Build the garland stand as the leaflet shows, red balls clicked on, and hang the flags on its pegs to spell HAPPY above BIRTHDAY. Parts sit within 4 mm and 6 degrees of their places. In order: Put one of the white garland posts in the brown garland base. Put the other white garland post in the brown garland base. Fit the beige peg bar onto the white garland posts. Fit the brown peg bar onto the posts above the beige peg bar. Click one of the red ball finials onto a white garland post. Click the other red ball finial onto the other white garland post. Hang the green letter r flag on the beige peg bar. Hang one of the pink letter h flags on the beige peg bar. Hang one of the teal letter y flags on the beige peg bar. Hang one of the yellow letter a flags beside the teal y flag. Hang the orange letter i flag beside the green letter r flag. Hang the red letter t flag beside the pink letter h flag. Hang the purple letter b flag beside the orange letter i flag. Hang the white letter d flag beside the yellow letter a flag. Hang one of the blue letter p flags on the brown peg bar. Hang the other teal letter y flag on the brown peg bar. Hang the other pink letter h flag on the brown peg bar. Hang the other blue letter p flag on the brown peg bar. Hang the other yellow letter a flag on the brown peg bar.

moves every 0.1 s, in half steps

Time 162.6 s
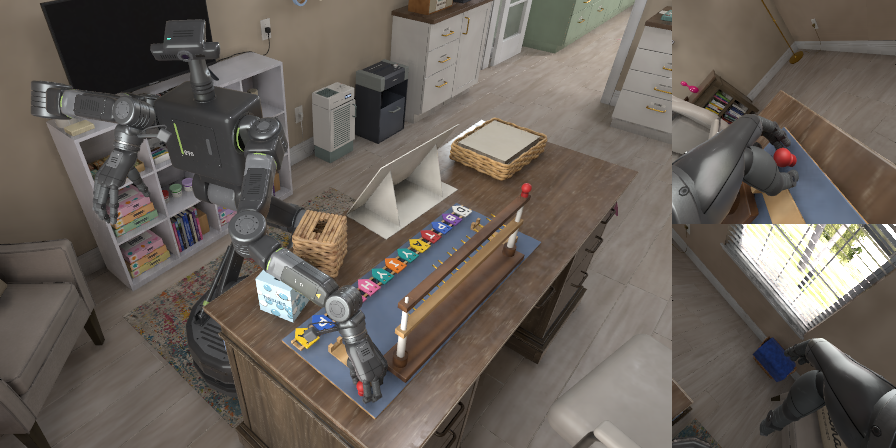C537 R373669491500600501456500410096t515488623i521606624m504606625r487607622l472604602e314628552 L514754418500600500448500585037t515479624i524427625m506428625r490460566l478461560e444691488

Lt500495500i500505500m500505500
Lt500495500i500505500m500505500
Lt500496500i500505500m500505500
Lt500496500i500505500m500505500
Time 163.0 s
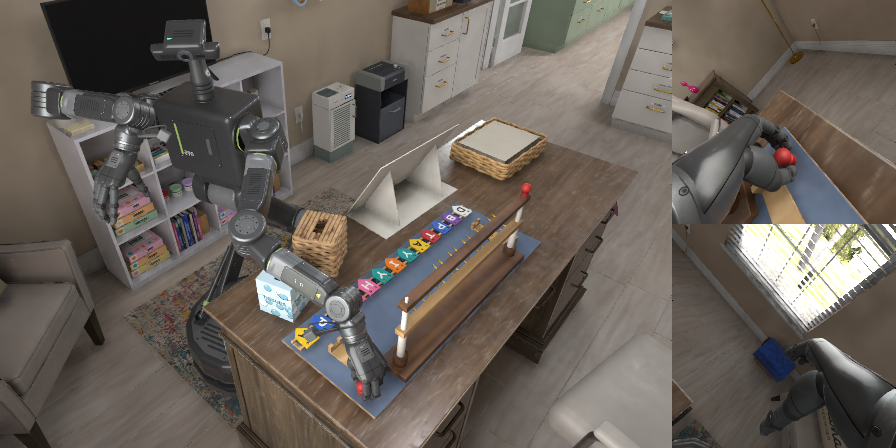C537 R373669491500600501456500410096t515488623i521606624m504606625r487607622l472604602e314628552 L514754418500600500448500585022t515472624i524435625m506436625r490460566l478461560e444691488

Lt500496500i500505500m500505500
Lt500496500i500505500m500505500
Lt500498500i500505500m500503500
Lt500500499m500500499
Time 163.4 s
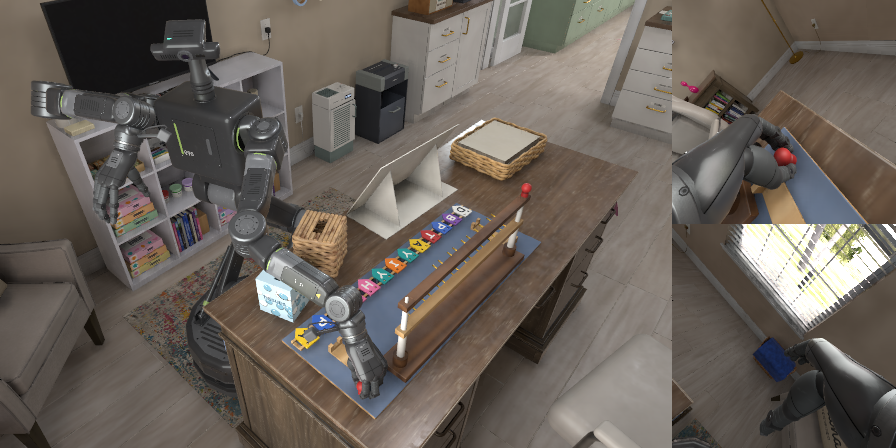C537 R373669491500600501456500410096t515488623i521606624m504606625r487607622l472604602e314628552 L514754418500600500448500585015t515470625i524441626m507439626r490460566l478461560e444691488

Lt500493498i499502499m500503498r500500499
Lt501487496i499504498m499506497r500500497l501500497
Lm499505498
Lt501489497m500505498r500500497
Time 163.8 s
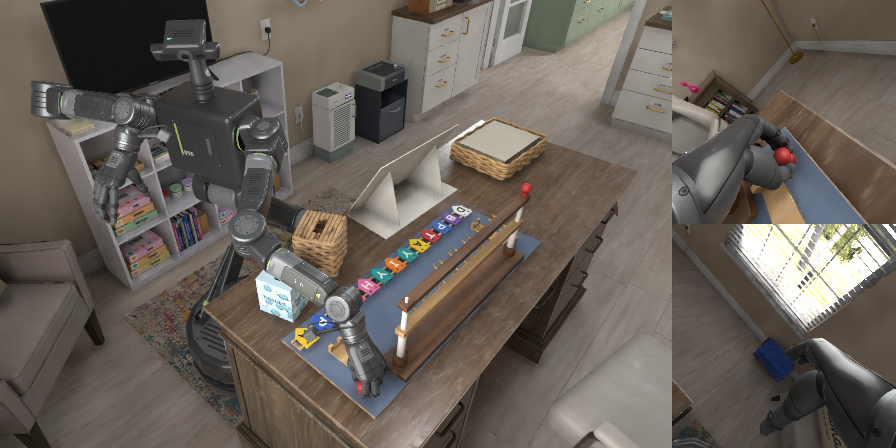C537 R373669491500600501456500410096t515488623i521606624m504606625r487607622l472604602e314628552 L514754418500600500448500585013t515468624i524441625m506440625r490460564l479461557e444691488

L499488501r500500497l501499497
L499470501
L499444501r500500497l500500498
L499418504r500499497l500500498e485460489
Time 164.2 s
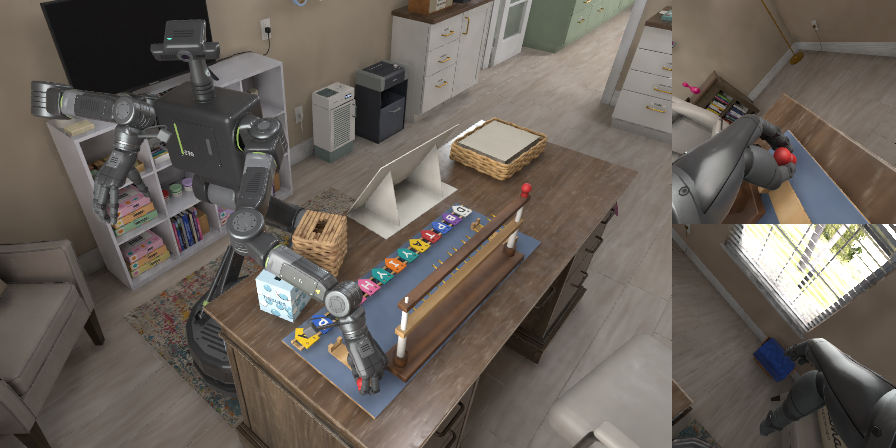C537 R373669491500600501456500410096t515488623i521606624m504606625r487607622l472604602e314628552 L514748418500600500448500585013t515468624i524441625m507440625r490460560l479460555e443688488

L499400504
L500386503r500499498l500499498
L500378503t501489497i499506498m499506498r500499498
L500378503t501490497i499505498m499505498
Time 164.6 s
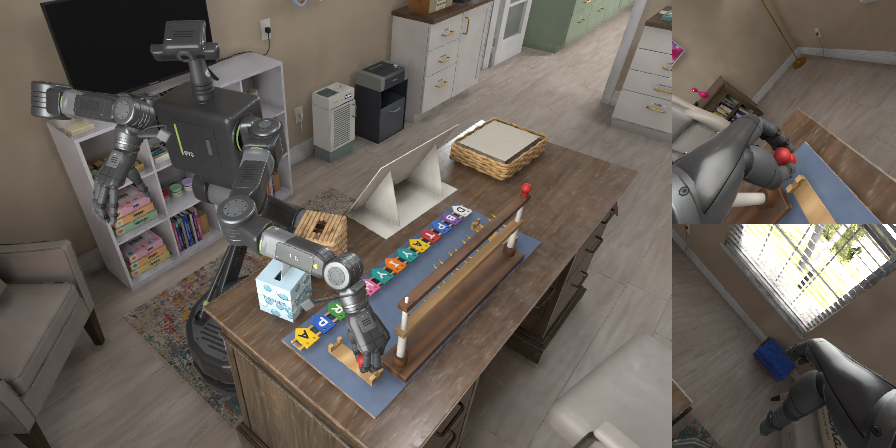C537 R373668491500600501456500410096t515488623i521606624m504606625r487607622l472604602e314628552 L514725418500600500448500585013t515468624i524441625m506440625r490459558l479460552e440676485

L500378503l500499499
L500378503r499499499
L500380506t501491498l500499499
L505378507500502500500e520434502
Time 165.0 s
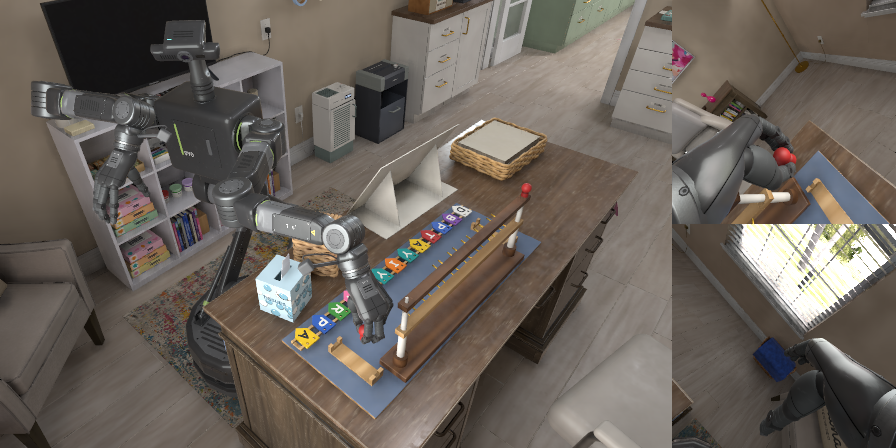C537 R373669491500600501456500410096t515488623i521606624m504606625r487607622l472604602e314628552 L514699418500600500448500585012t515468624i524441625m506440625r490458556l478458551e440662485

L524394522500512500500
L553422543500528500500
L575456561499540501500t501489497m500506498r500499500
L586490569499544501500
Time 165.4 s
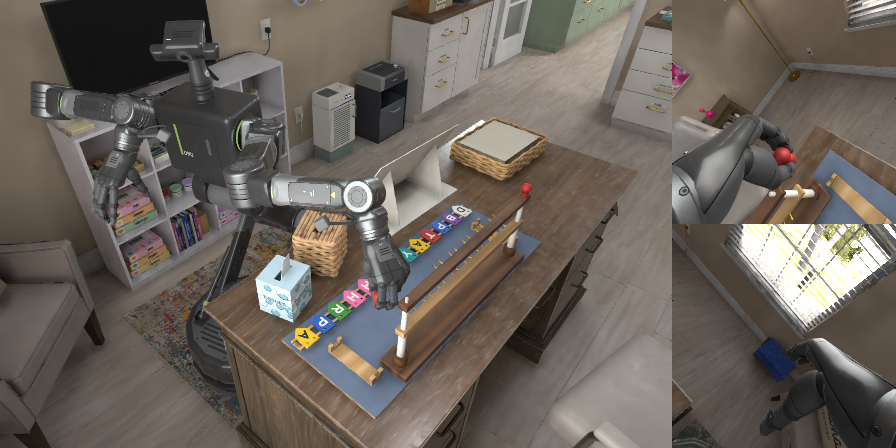C537 R373669491500600501456500410096t515488623i521606624m504606625r487607622l472604602e314628552 L523682426500600500464500593012t515468624i524441625m506440625r490458556l478458551e451650486

L579516565500542500500
L563526553500534500500t501488497i499506499
L538526535500522500500t501487496i498506498m500507497
L518524519500510500500t500489497m500506498
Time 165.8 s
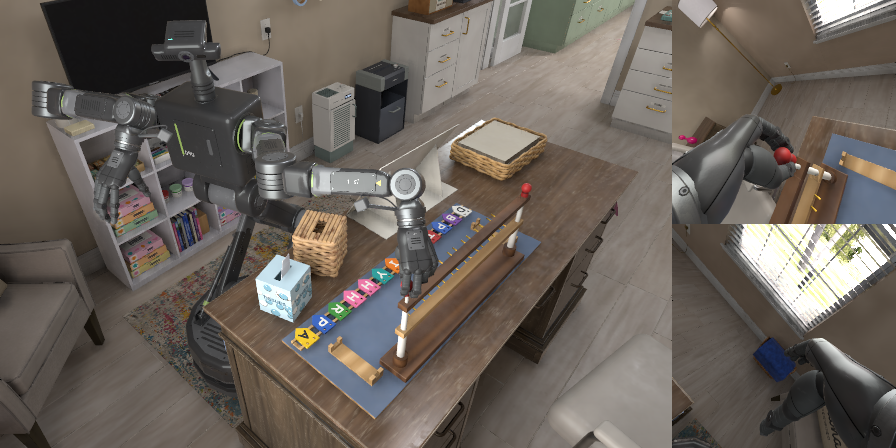C537 R373668491500600501456500410096t515488623i521606624m504606625r487607622l472604602e314628552 L538686436500600500487500599012t515467624i524441625m506440625r490457556l478458551e466647488

L503518508500504500500t500490497i499505498
L499510504t500491498m500505498
hold
hold
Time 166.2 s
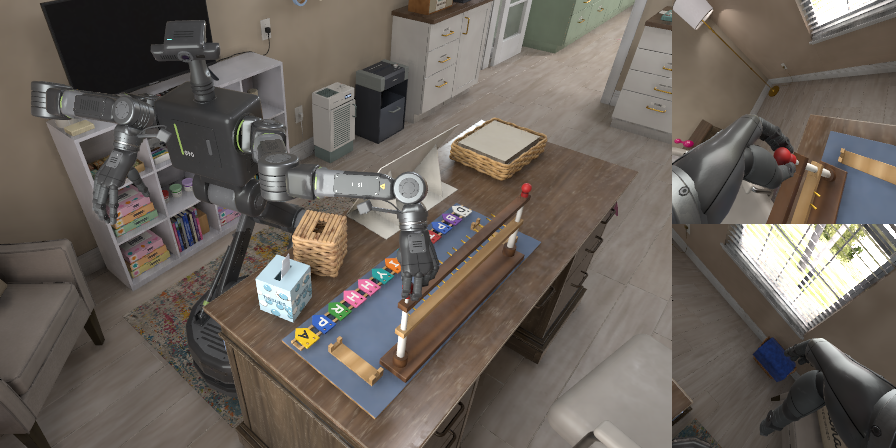C537 R373669491500600501456500410096t515488623i521606624m504606625r487607622l472604602e314628552 L538688437500600500489500599012t515468625i524442625m506440626r490457556l478458551e467648488

hold
L500502503
L500504503
L500506503
L499508501
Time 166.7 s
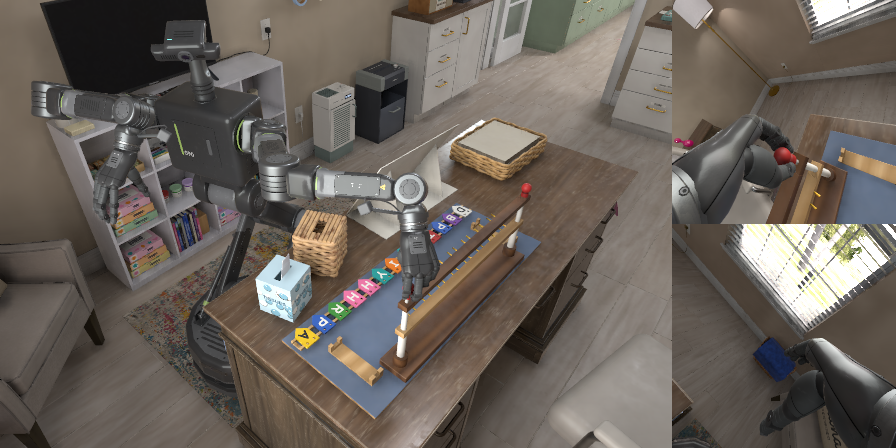C537 R373669491500600501456500410096t515488623i521606624m504606625r487607622l472604602e314628552 L538689437500600500489500599012t515468625i524442625m506440626r490457556l478458551e467648488

L497508503
L499508504
L499508504
L500508503
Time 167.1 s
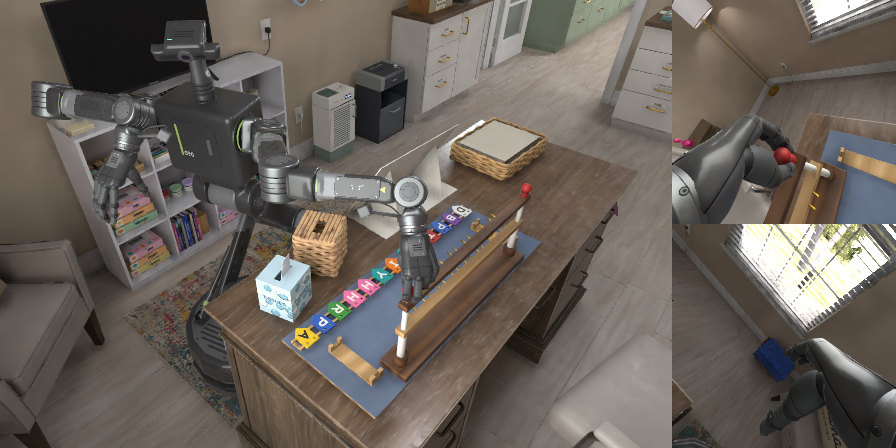C537 R373669491500600501456500410096t515488623i521606624m504606625r487607622l472604602e314628552 L538691437500600500489500599012t515468625i524442625m506440626r490457556l478458551e467649488

L499508501
L497508503
L499506504
hold
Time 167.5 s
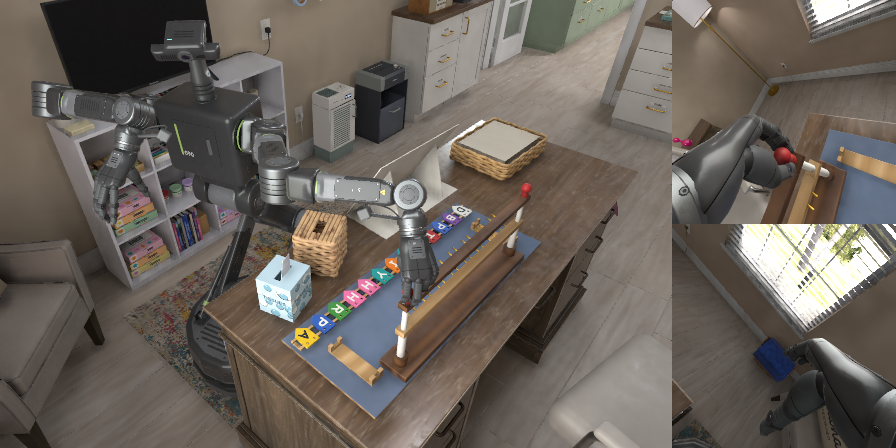C537 R373669491500600501456500410096t515488623i521606624m504606625r487607622l472604602e314628552 L538692437500600500489500599012t515468625i524442625m506440626r490457556l478458551e467650487

hold
hold
Lt501485495i498507498m500508496
Lt502481493i498509497m500510495
L497502503t502481493
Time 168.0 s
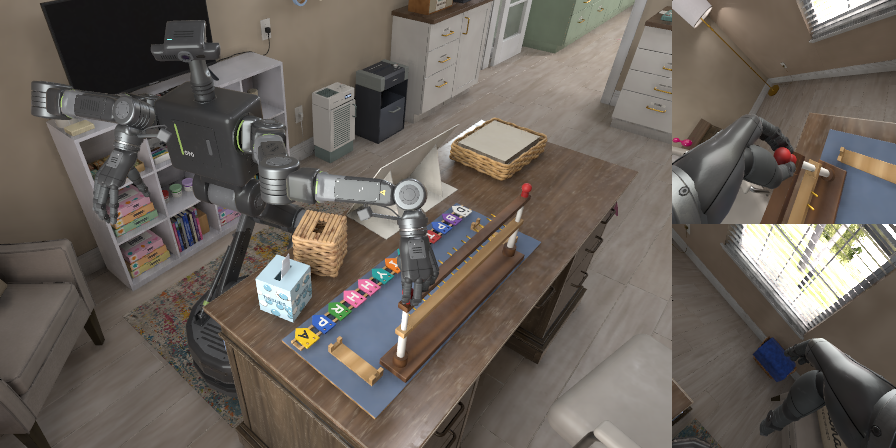C537 R373669491500600501456500410096t515488623i521606624m504606625r487607622l472604602e314628552 L538692437500600500489500599011t515467624i524442625m506440625r490457556l478458551e467650487

L497506503t502480493i498510496m500511495
L499508501
L500510503t502479492i498510496m499512495
L500512503t502476491i498511496m499513494
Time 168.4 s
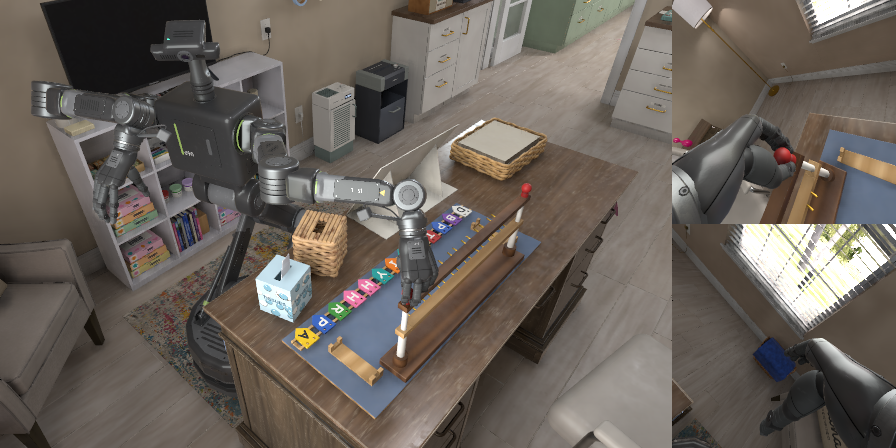C537 R373668491500600500456500410096t515488623i521606624m504606625r487607622l472604602e314628552 L538693437500600500489500599010t515467624i523443625m506440625r490457556l478458551e467650487

L500514503t502474489i498512495m499514493
L500516503t503472488i498513495m500515493
L500518503e503510497
L500518503t502473489
